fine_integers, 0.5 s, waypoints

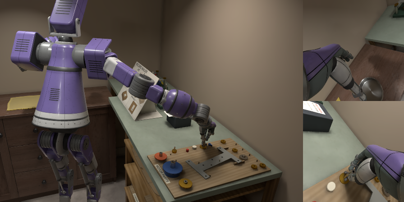R -68 -745 64, 5 -3 -100, 87 -49 6, 7, tips 16 36 124, 24 59 125, 6 57 125, -10 40 61. L 496 175 245, 0 0 -100, -100 0 0, 96, tips 15 12 123, 21 -106 124, 4 -106 125, -13 -107 122. Base. Camera -1182 -595 725, 91 11 -39, 13 -99 4
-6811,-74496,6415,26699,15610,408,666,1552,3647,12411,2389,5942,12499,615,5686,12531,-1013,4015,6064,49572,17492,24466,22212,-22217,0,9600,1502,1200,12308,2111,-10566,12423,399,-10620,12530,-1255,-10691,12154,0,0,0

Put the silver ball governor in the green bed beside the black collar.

-6553,-74347,9869,26698,15611,408,0,1609,4711,12060,2276,5374,12321,594,5140,12307,-1013,4116,5725,49563,17489,24459,22206,-22220,-4,9600,1500,1199,12308,2111,-10566,12424,399,-10620,12530,-1256,-10691,12154,-2,0,0
